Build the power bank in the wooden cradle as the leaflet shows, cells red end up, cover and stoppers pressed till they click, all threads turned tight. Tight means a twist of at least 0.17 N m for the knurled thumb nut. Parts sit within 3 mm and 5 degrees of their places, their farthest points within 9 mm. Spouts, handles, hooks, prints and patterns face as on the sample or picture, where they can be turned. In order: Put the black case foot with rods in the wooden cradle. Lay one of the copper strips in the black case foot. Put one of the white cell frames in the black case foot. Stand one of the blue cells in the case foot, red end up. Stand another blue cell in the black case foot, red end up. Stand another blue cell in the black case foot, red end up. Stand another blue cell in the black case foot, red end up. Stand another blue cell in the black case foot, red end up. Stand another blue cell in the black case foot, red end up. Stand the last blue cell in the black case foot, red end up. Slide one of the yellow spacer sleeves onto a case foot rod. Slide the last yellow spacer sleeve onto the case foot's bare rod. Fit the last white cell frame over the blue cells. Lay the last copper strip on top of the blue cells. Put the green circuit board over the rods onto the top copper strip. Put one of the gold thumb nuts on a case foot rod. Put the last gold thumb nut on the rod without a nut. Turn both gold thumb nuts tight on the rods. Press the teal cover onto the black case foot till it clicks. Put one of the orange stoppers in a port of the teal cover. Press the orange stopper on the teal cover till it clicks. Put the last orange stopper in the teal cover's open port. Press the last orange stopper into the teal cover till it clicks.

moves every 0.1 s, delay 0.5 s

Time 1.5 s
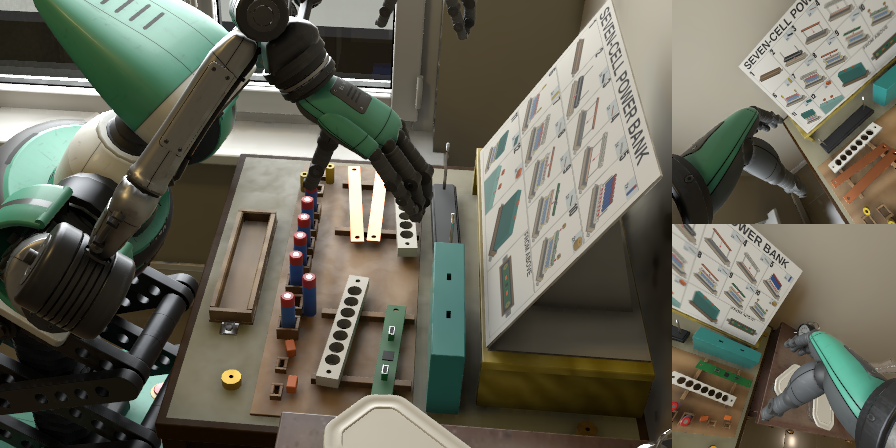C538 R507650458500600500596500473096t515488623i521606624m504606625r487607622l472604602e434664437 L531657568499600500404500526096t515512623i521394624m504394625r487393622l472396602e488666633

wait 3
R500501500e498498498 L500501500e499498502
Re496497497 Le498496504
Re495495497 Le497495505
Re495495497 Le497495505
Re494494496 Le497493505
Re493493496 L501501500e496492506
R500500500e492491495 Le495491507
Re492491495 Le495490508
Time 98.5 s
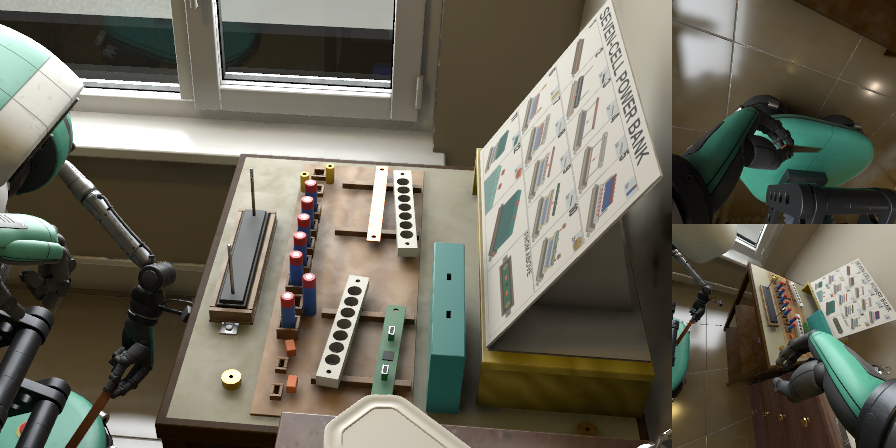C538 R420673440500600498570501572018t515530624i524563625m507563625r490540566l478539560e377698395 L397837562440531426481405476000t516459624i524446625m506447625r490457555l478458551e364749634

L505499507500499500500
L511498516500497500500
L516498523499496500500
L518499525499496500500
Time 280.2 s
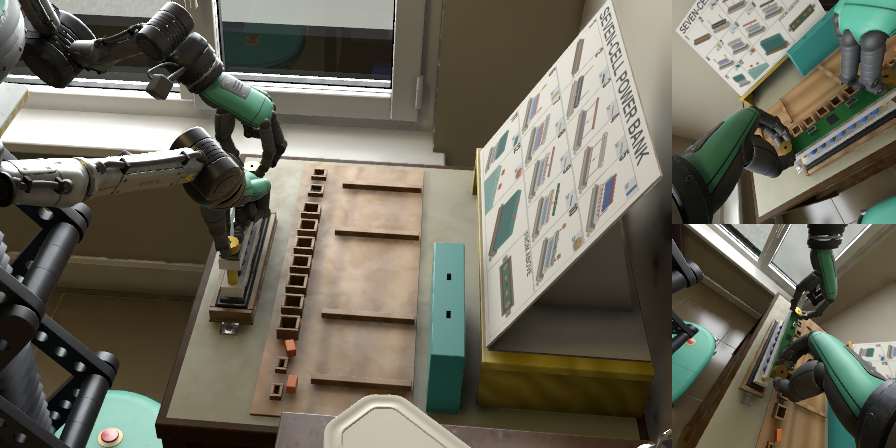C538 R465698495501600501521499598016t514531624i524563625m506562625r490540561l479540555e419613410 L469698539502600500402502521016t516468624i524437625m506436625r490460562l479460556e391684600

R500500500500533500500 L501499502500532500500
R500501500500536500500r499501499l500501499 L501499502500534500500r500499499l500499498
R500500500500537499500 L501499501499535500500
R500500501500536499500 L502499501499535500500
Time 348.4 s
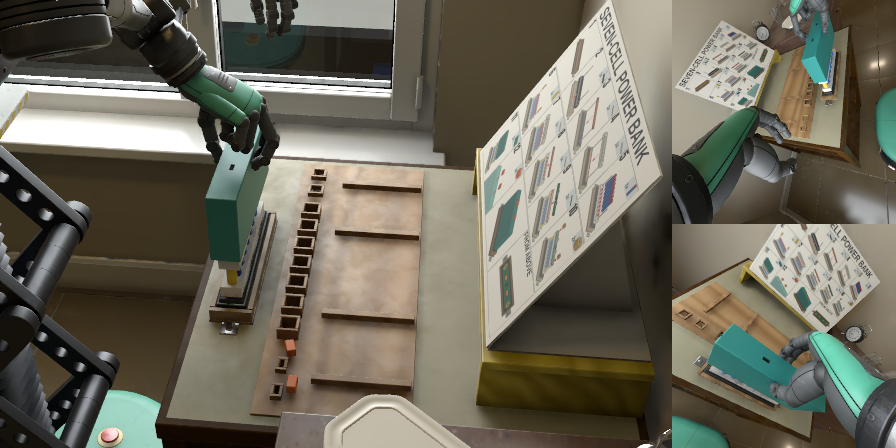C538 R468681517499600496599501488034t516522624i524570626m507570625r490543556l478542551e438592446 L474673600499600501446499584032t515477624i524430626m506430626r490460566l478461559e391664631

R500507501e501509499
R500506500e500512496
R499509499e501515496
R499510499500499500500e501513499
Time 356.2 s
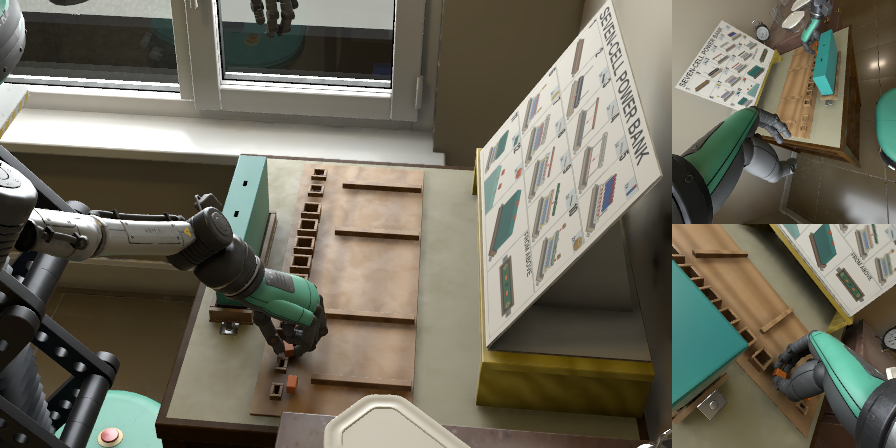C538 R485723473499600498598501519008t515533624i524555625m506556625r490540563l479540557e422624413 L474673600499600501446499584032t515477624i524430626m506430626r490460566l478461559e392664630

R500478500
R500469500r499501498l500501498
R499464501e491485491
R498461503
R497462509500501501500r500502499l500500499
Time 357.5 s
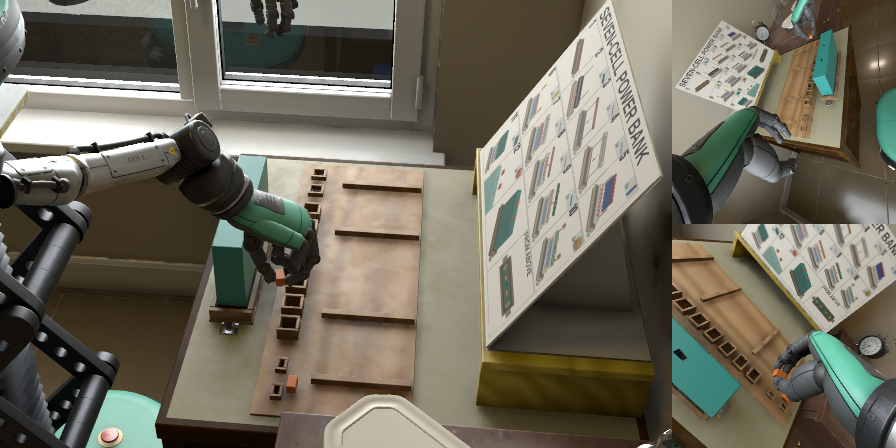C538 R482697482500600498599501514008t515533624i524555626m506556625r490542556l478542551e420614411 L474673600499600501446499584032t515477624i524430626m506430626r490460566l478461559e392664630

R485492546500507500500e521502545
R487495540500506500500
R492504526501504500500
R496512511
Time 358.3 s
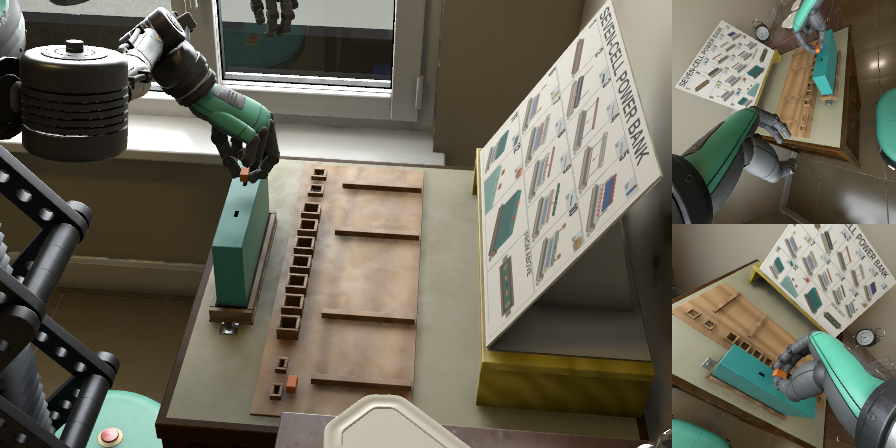C538 R470688523500600498600500491008t515533624i524555626m506556625r490542556l478542551e441615444 L474673600499600501446499584032t515477624i524430626m506430626r490460566l478461559e392664630

R501501500498502499500
R503502500497503497500
R502502500498503498500
R501502500499501499500
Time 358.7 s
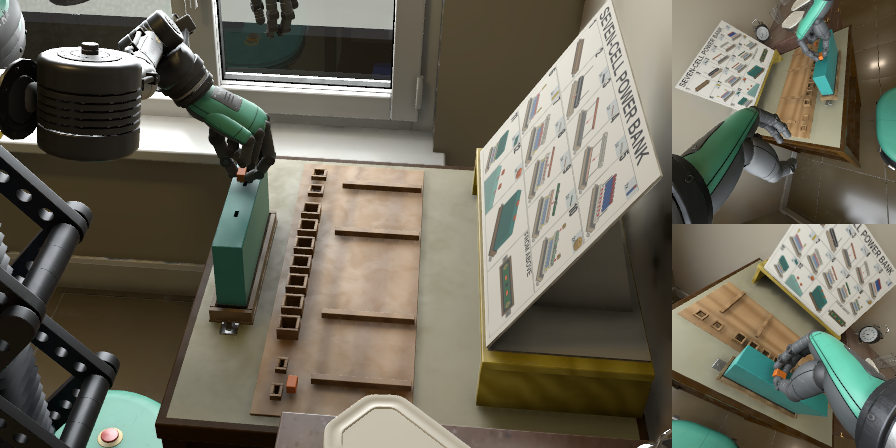C538 R469692526499600499599500490008t515533624i524555626m506556625r490542556l478542551e442617447 L474673600499600501446499584032t515477624i524430626m506430626r490460566l478461559e392664630

R500502500
R500502500
hold
R500501500
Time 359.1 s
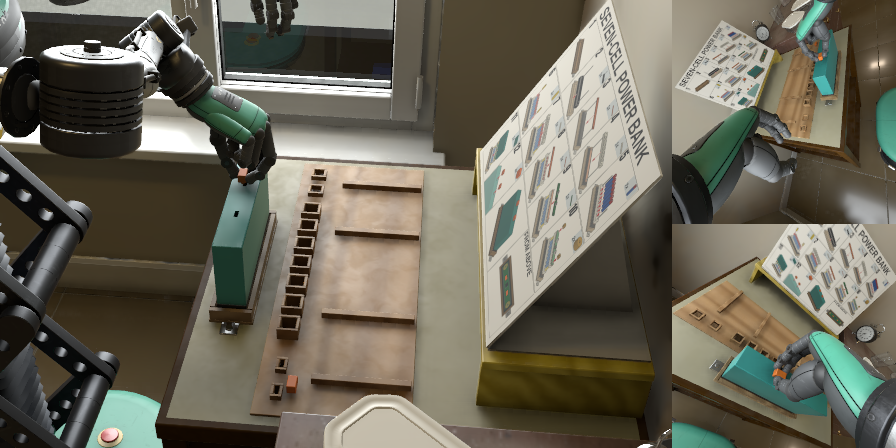C538 R469692526501600497599498488008t515533624i524555626m506556625r490542556l478542551e443618449 L474673600499600501446499584032t515477624i524430626m506430626r490460566l478461559e392664630

hold
hold
Rt500509498i499494498m500496498r500501500
Rt500503499i500498499m500499499
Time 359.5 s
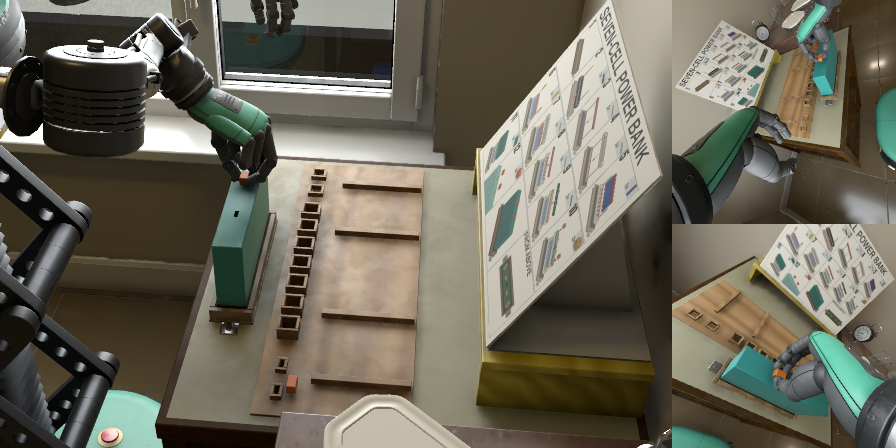C538 R470693526502600496599497487008t515533624i524555626m506556625r490542556l478542551e443618450 L474673600499600501446499584032t515477624i524430626m506430626r490460566l478461559e392664630

Rt500499500i500501500m500501500r500499500
Rt500499500i500502500m500501500r500499500
Rt500498500i500502500m500502500
Rt500498500i500503500m500502500
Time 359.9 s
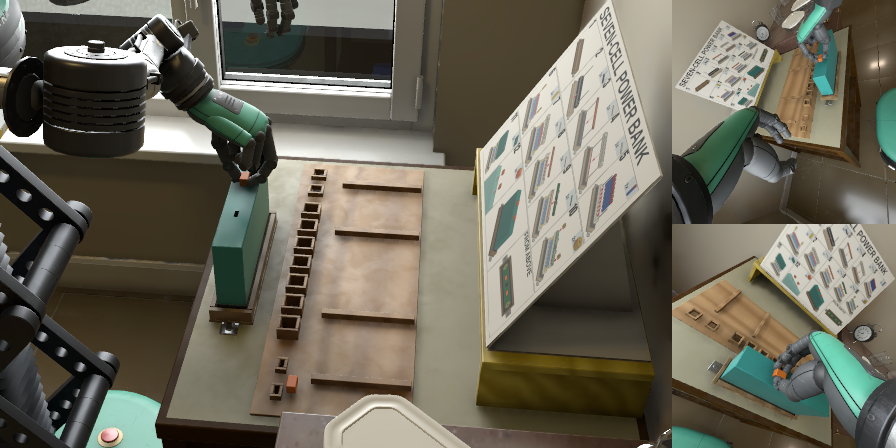C538 R470693526502600496599497487008t515533624i524555626m506556625r490542556l478542551e443619450 L474673600499600501446499584032t515477624i524430626m506430626r490460566l478461559e392664630

Rt500497500m500503500
Rm500502500
R500499499t501498500
R500498499
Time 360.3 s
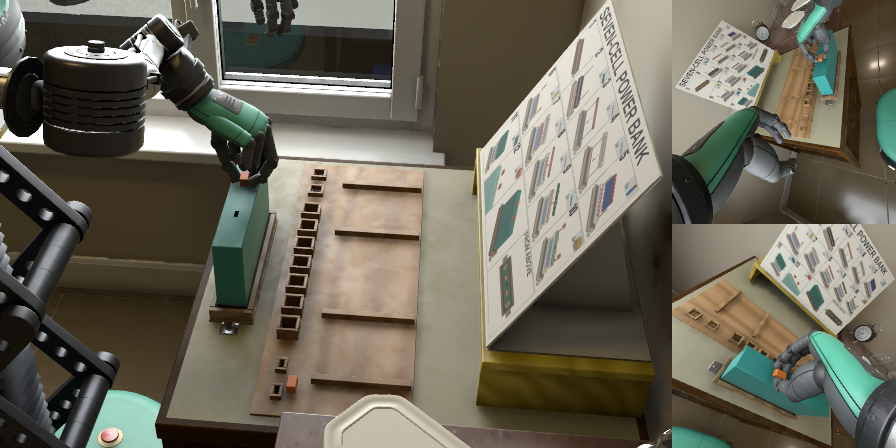C538 R470693526502600496599497487011t514531624i524556626m506557625r490542556l478542551e443619450 L474673600499600501446499584032t515477624i524430626m506430626r490460566l478461559e392664630

R500496500t501500500i500502500m500502500r500500502l500499501
R500493500501500501500t500502500i500504500r500500504l500498504
R500492500501499501500t500503500m500502500r500499503l501497504
R499492499502498502500r500499506l501499505
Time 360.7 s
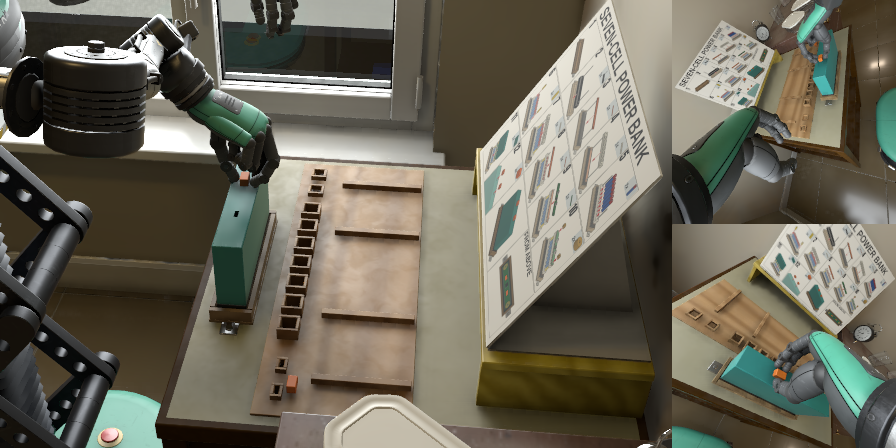C538 R470693526502600496599497487016t514529624i524559626m506560625r490542556l478542551e443619450 L474673600499600501446499584032t515477624i524430626m506430626r490460566l478461559e392664630

R498494499502497502500m500501500
Rl500500503
Rr500500502
Rr500500502l500500502
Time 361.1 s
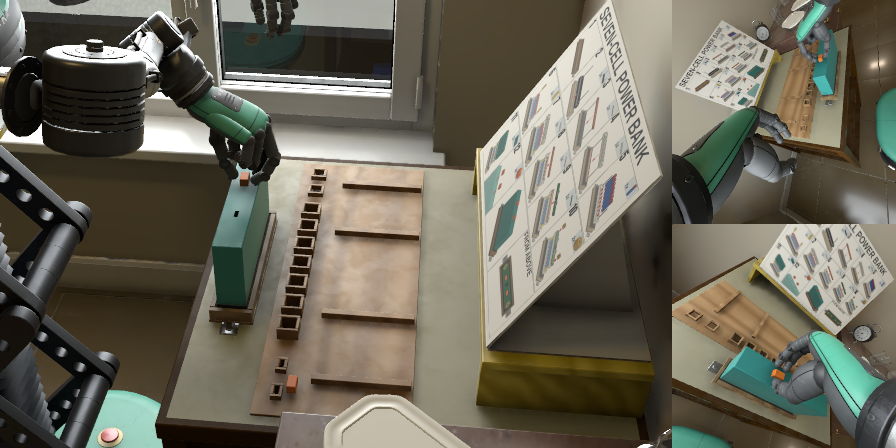C538 R470692526502600496599498487018t515528624i524560626m506561625r490542558l478541552e443618449 L474673600499600501446499584032t515477624i524430626m506430626r490460566l478461559e392664630

Rr500500502
Rt500501501i500496500m500497500
R500501500t500504501i500494500m500495500
R500502500t500504500i500494500m500495500
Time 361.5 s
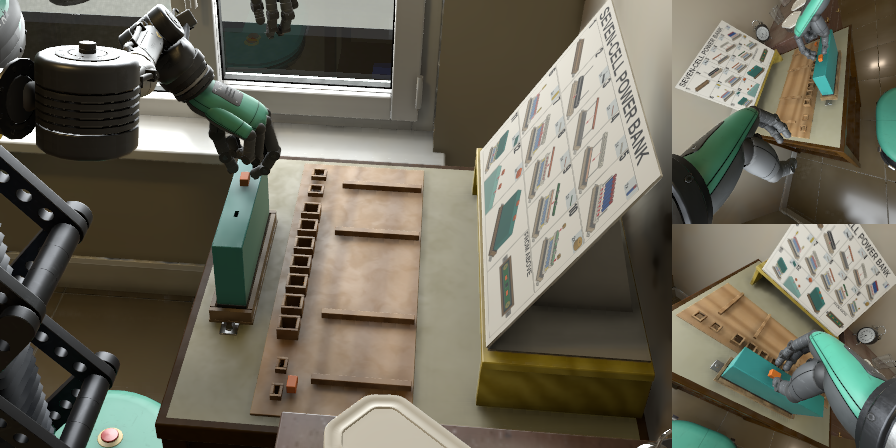C538 R469689525500600498599500490017t515531624i524563626m506563625r490541563l479539557e442617447 L474673600499600501446499584032t515477624i524430626m506430626r490460566l478461559e392664630

R500502500t500506500i499494500m500495500e500499501
R500502500500500501500t500506500i499494500m500495500e500499500
R500503500i500494500m500495500e500500500
R500506500t500505500m500495500e501501502
R499507500t500503499i500497499m500498500
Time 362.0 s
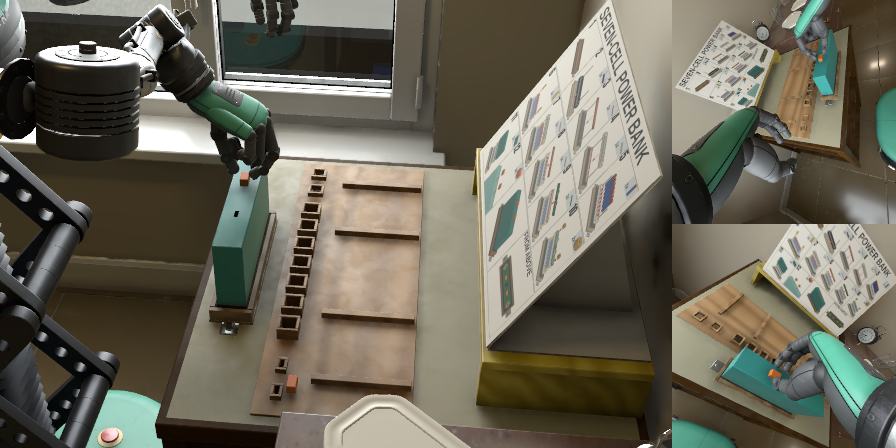C538 R469690525500600498599500490012t515533625i524559626m506560625r490540566l478539559e442617447 L474673600499600501446499584032t515477624i524430626m506430626r490460566l478461559e392664630

R498510500t500509497i499496498m500496498r500500499
R498511500t501514496i498495498m500494498r500500497l501500497
R498512500t501514496i498494498m500494498
R498512500t501513496i498493498r500500497
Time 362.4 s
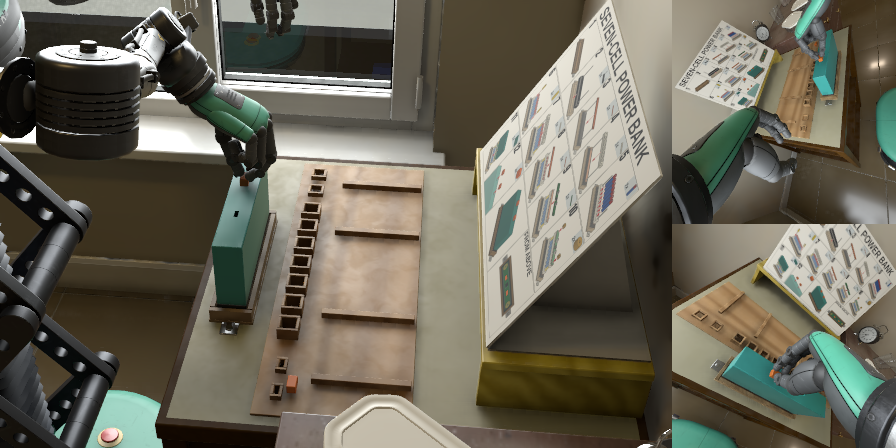C538 R469691525499600498599501490000t515538625i524552626m506554625r490540566l478539559e442617447 L474673600499600501446499584032t515477624i524430626m506430626r490460566l478461559e391664630

Rr500500497l501501498
Rl501501498
Rt501513495r500500497l500500498
Rl500500498
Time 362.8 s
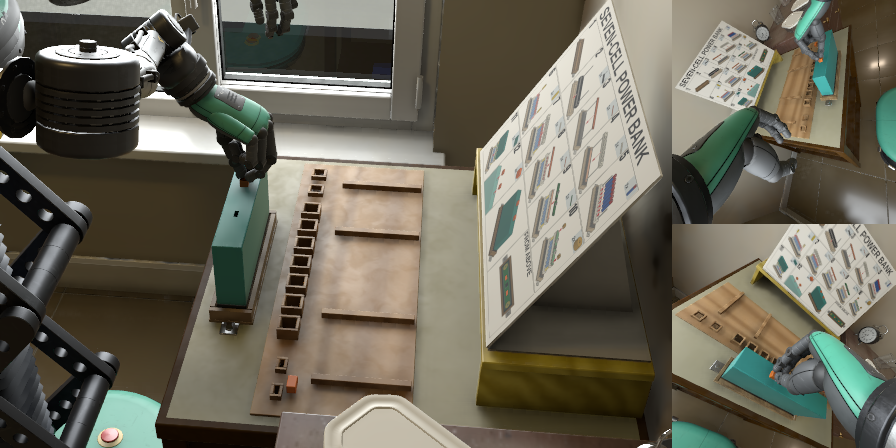C538 R470691525500600498599500490000t515540625i523550625m506553625r490541564l479539558e442617447 L474673600500600501446499584032t515477624i524430626m506430626r490460566l478461559e392664631

R498509500t501507497i500501500m499498499r499500500l500499500
R498506500t500497499i502510501m500507500r500500502l500499503
R498503500t500489500i501512500m500512500r500500506l500500504
R499499499500499500500t500487500i501518500m500513501l500500503
R501495494500497499500t501486501i501519500m500508501r500500504l500500502
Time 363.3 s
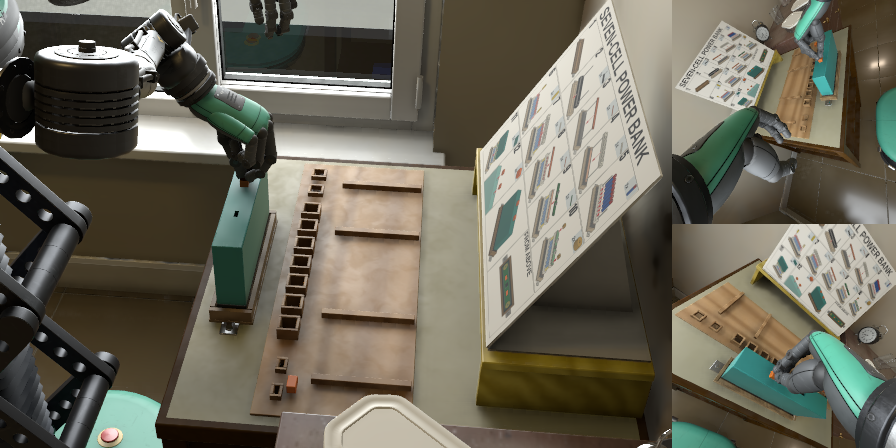C538 R470691525500600498599500490000t515540625i523548625m507553625r490540560l479540554e442617447 L473673600500600501446499584032t515477624i524430626m506430626r490460566l478461559e392664630

R504492488500493499500t500494500i500510500l500500502
R506495480500488500500t500499500i500502500
R506500475500484500500i500497501
R506502472500482500500m500499500e482492462
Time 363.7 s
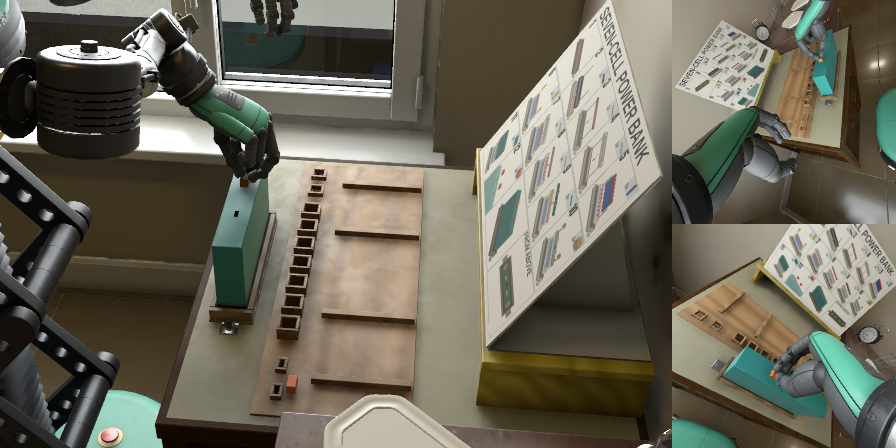C538 R469691525499600498599501490007t515536624i523554625m506561625r490540563l479539557e442617447 L474673601499600501446499584032t515477624i524430626m506430626r490460566l478461559e392664631

R507503471500481500500t500501500i500498500e480491464
R507503471500481500500e478493465
R506504471500481500500e477495467
R506503471500481500500e477493471
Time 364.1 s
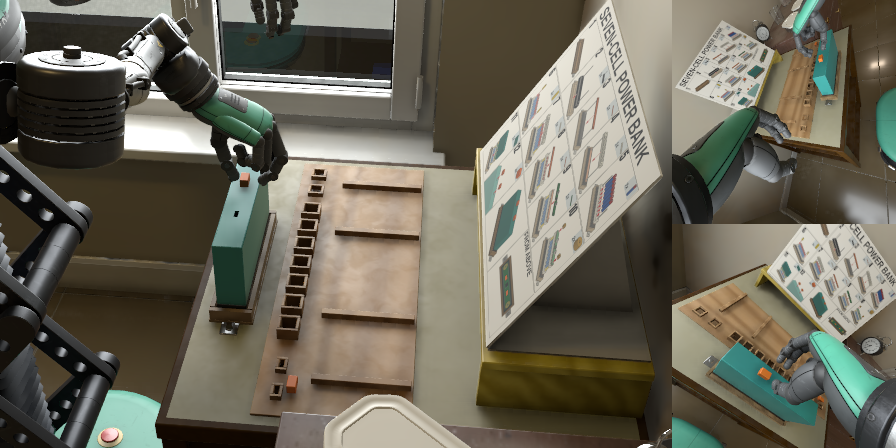C538 R471689519500600498600500503025t515527624i524568625m506566625r490540566l478540559e440615440 L474673601499600501446499584032t515477624i524430626m506430626r490460566l478461559e392664631

R507503471500481501500
R507503472500481501500
R507503472500481500500
R507503471500481500500e483494485
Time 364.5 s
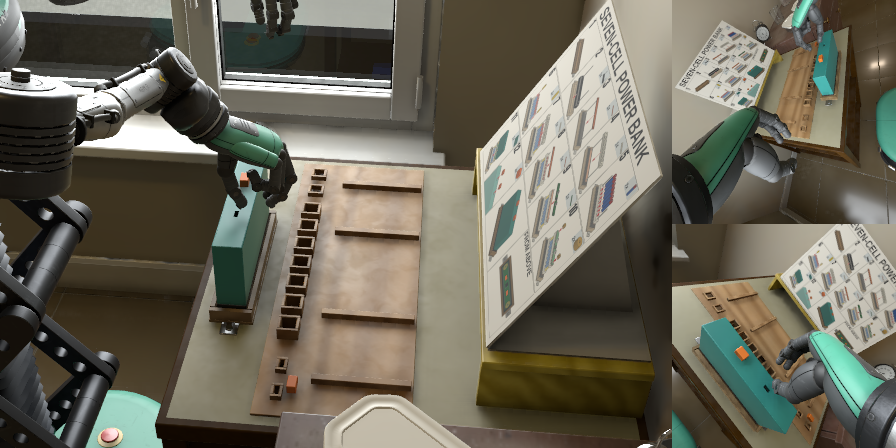C538 R474691507500600498595501530022t515528624i524565625m506565625r490540566l478540559e432612425 L474673600499600501446499584032t515477624i524430626m506430626r490460566l478461559e392664630

R507503471500481500500e484498486
R507503471500482500500e486504488
R507503471499481500500e487508489
R507503472499481500500e488513490
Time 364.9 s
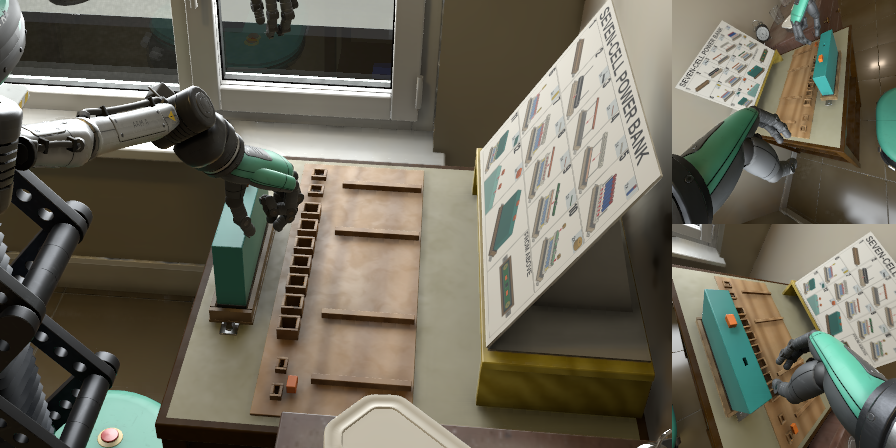C538 R477692496500600498583501556022t515528624i524565625m506565625r490540566l478540559e423609414 L474673600499600501446499584032t515477624i524430626m506430626r490460566l478461559e392664630

R506503472500481500500e490515492
R505504472500480501500e494516495
R506503473500480501500
R506503477500480500500
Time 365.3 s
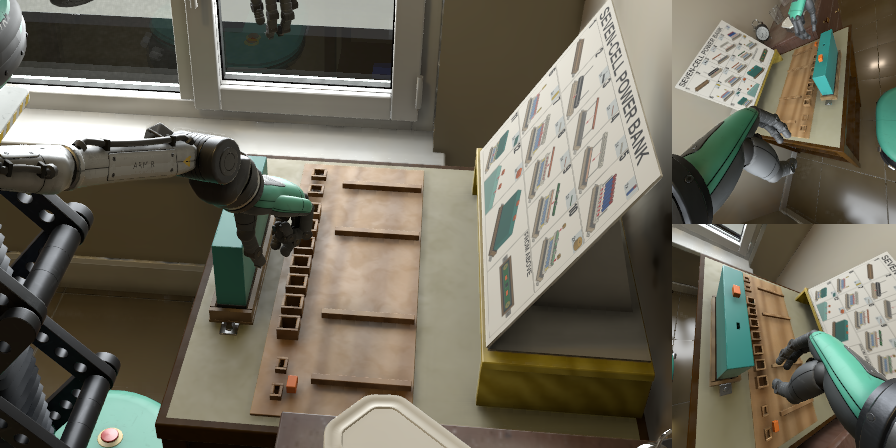C538 R480694483500600498566501575022t515528624i524565625m506565625r490540566l478540559e416608408 L474673600499600501446499584032t515477624i524430626m506430626r490460566l478461559e392665631

R504503481500481500500
R503503485500482500500
R503506486500484500500
R504517484500490500500
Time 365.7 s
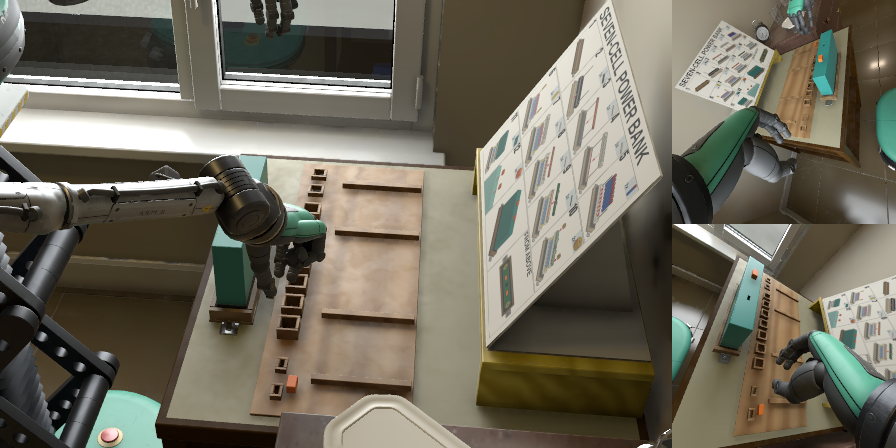C538 R482695472500600498542502591022t515528624i524565625m506565625r490540566l478540559e412614405 L474673600499600501446499584032t515477624i524430626m506430626r490460566l478461559e392664630

R505529481e505512505
R503535486e506513506
R501535494e506514507
R500530499
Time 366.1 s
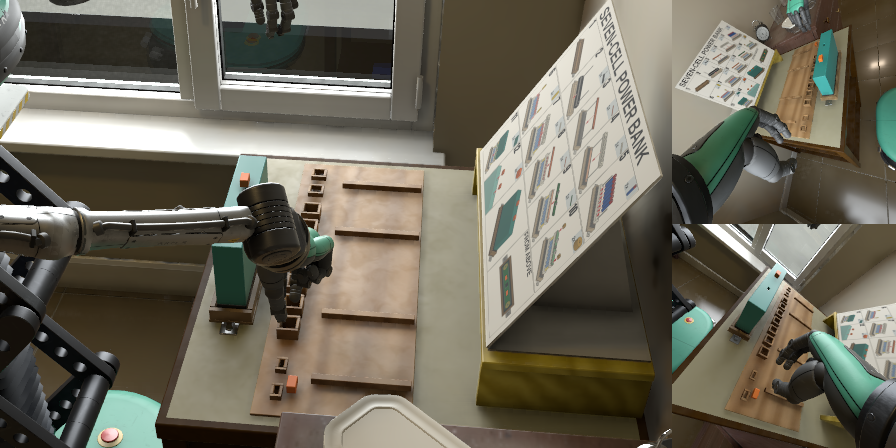C538 R484696464500600499517501599022t515528624i524565625m506565625r490540566l478540559e413619406 L474673600499600501446499584032t515477624i524430626m506430626r490460566l478461559e392664630

R500523501
R500513501
hold
R500500500
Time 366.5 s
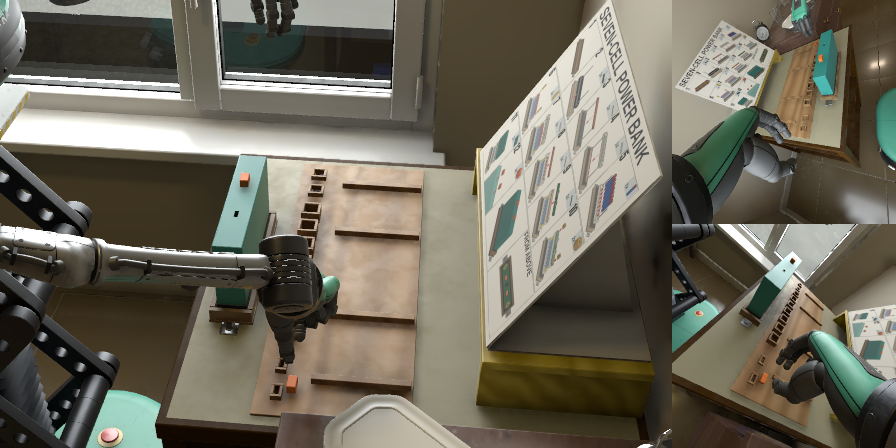C538 R486708458500600499511501599022t515528624i524565625m506565625r490540566l478540559e416624408 L474673600499600501446499584032t515477624i524430626m506430626r490460566l478461559e392664630

hold
R499500500
R499504499499500499500
R500509499499501499500
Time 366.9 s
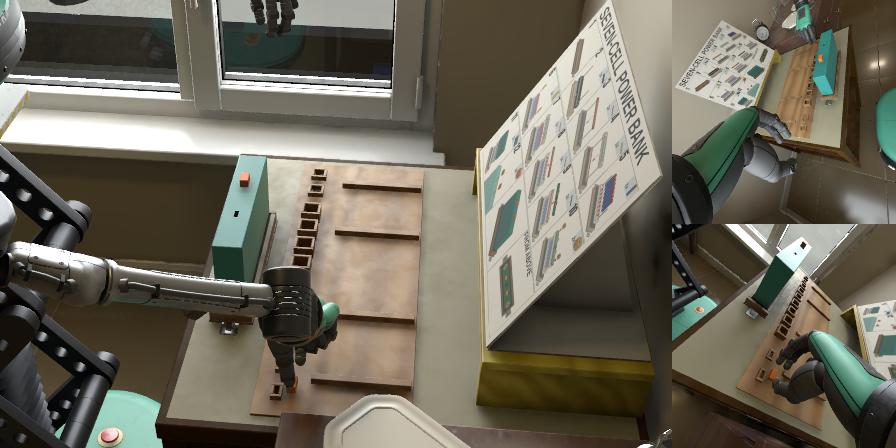C538 R486717458500600499511501599022t515528624i524565625m506565625r490540566l478540559e418629410 L474673600499600501446499584032t515477624i524430626m506430626r490460566l478461559e392664630

R500512499
R500511500
R500508500
R500505500
hold
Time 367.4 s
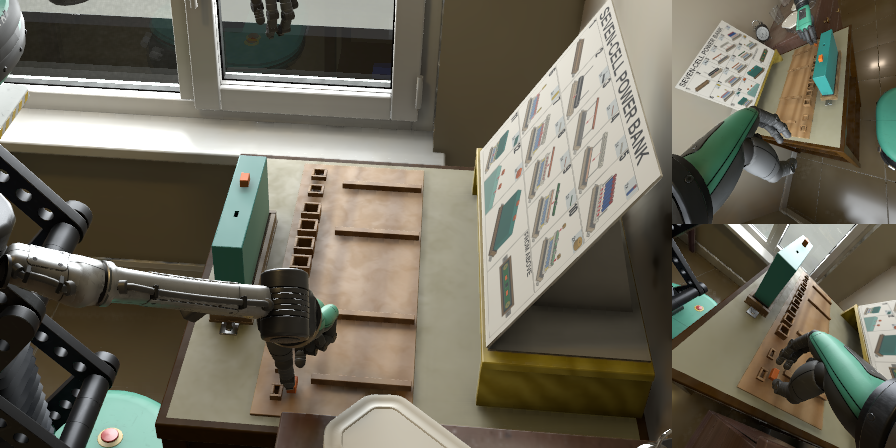C538 R486718457501600498511502599022t515528624i524565625m506565625r490540566l478540559e417630410 L474673600499600501446499584032t515477624i524430626m506430626r490460566l478461559e392664630

hold
R500500500
hold
Rt500502500i500498500m500497500
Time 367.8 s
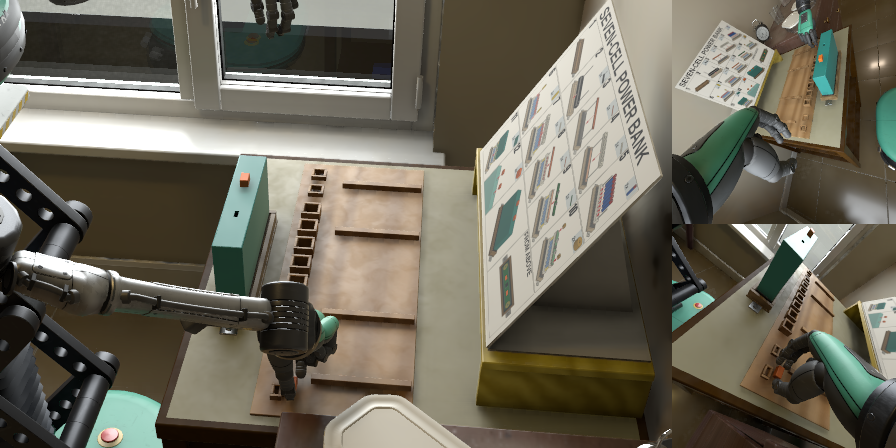C538 R486722457501600498512502599022t515528624i524565625m506565625r490540566l478540559e418632411 L474673600499600501446499584032t515477624i524430626m506430626r490460566l478461559e392664630

Rt500504500i500495500m500495500
Rm500495500
Rt500501500i500495500m500494500
Rt500502499i499499499m500498499
Rt501507498i499498499m500497498r500500498l501500499
Rt501512497i499498499m500497498r500500497l501500497
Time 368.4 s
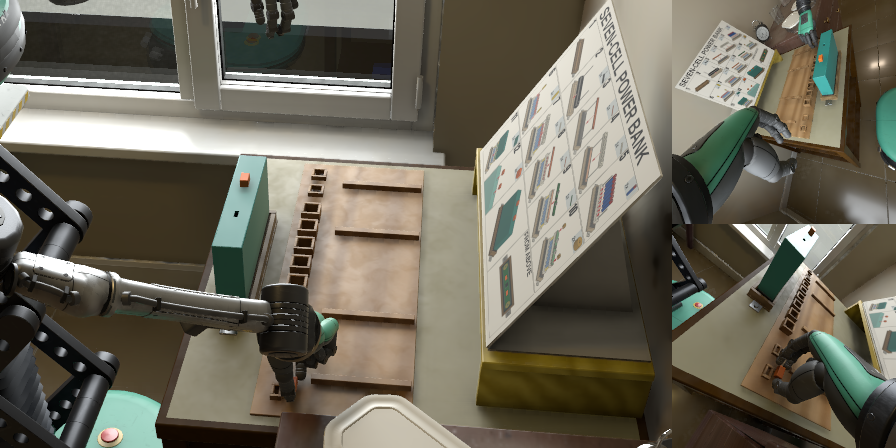C538 R486723457501600498512502599020t515529624i524564625m506564626r490540566l478540559e418632412 L474673600499600501446499584032t515477624i524430626m506430626r490460566l478461559e392664630

Ri499497499
Ri499496499m500496498r500500497
Rt501509498i499495499m500495498r500500497l500500498
Rl500500498
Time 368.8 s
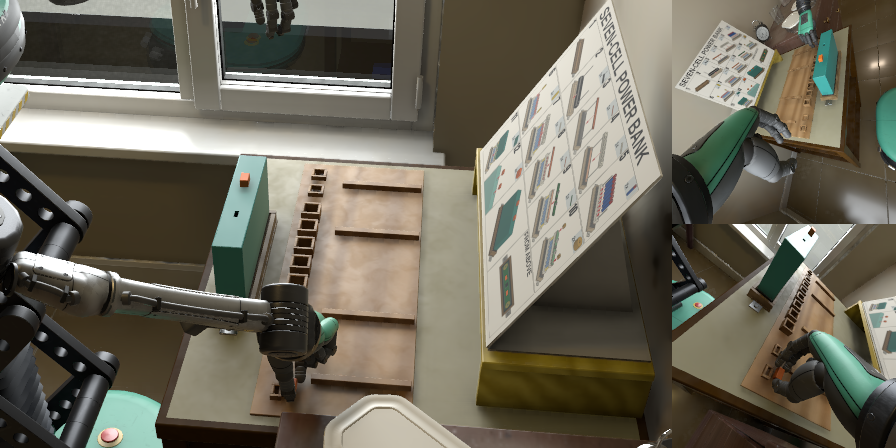C538 R486723457501600498512502599017t515529624i524561625m506560626r490540566l478540559e418632412 L474673600499600501446499584032t515477624i524430626m506430626r490460566l478461559e392664630

R500498500r500500497l500500498
R500488500r500500497l500501498
R499476500e497485493
R498466503m499495498r499501498l500501498
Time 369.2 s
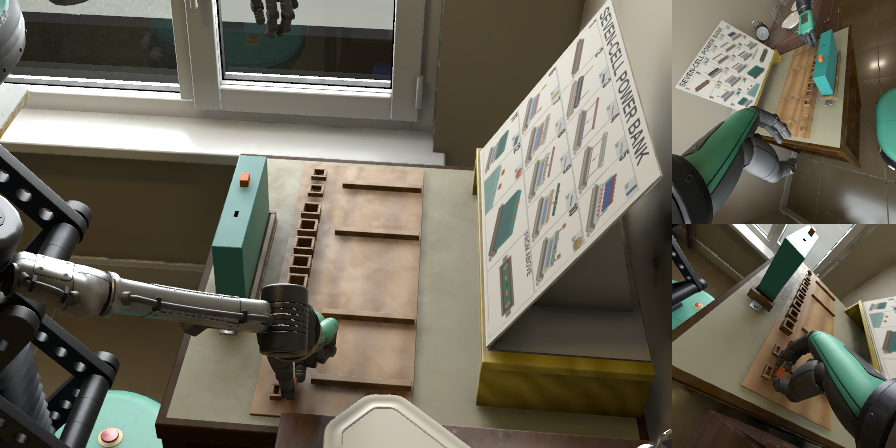C538 R486723457501600498512502599015t515531624i523562625m507561625r491540562l479540556e418632412 L474673600499600501446499584032t515477624i524430626m506430626r490460566l478461559e392664630

R497461509
R493462521500499500500
R488466533500498501500t500509497r500501499l500501498
R484472543500498501500e502483500
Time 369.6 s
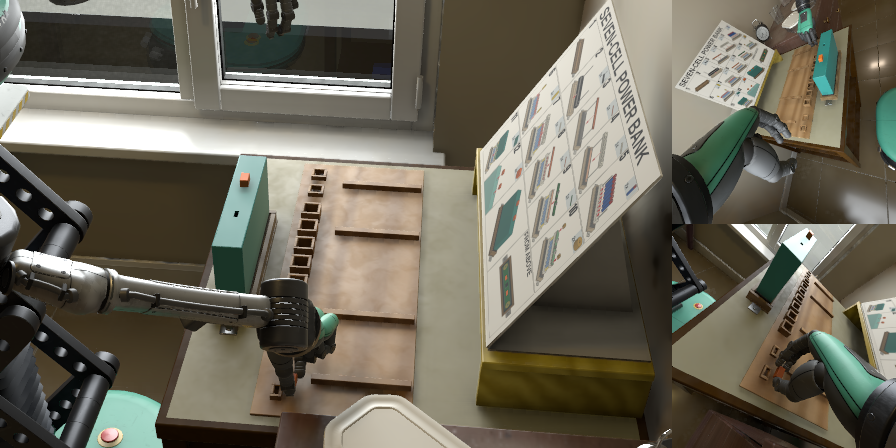C538 R486719457501600498512502599015t515531624i523561626m507561625r491540559l479540554e418632411 L474673600499600501446499584032t515477624i524430626m506430626r490460566l478461559e392664630

R482476548500498501500e507483504
R482478550500497500500t500509498r500501499e511485508
R482478550501497500500e511487509
R481478551501498501500e514488512
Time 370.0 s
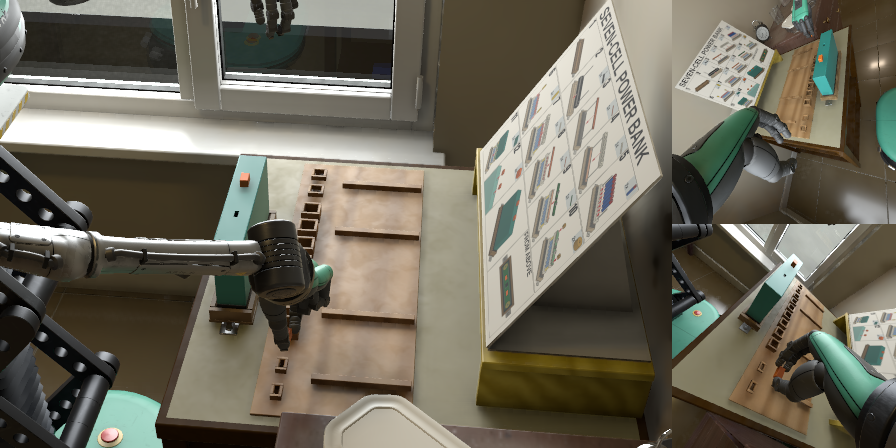C538 R484704464501600498511502599015t515531624i523561626m506561625r490541557l478541552e415624407 L474673600499600501446499584032t515477624i524430626m506430626r490460566l478461559e392664630

R481480550500498501500e517487516
R483487547500498500500e517488517
R486494541501498500500e517490519
R490507525e512500513
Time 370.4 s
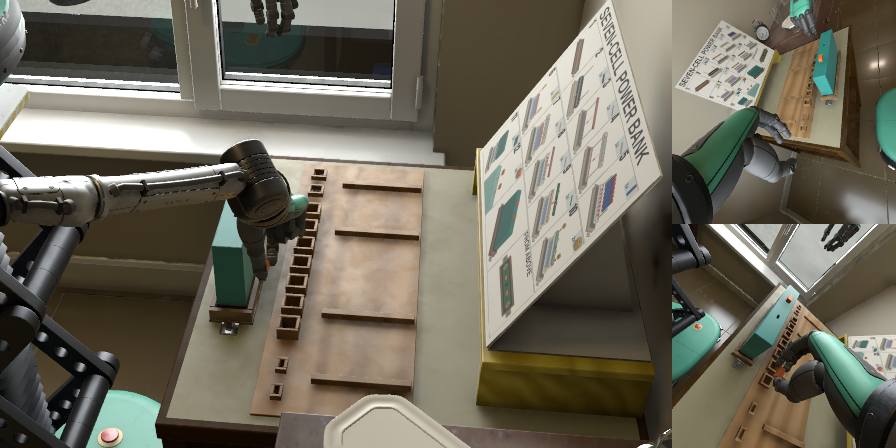C538 R475693486501600497507502600015t515531624i523561626m506561625r490542556l478542551e419615410 L474673600499600501446499584032t515477624i524430626m506430626r490460566l478461559e392664630

R496515510
R499513501
hold
R500500499
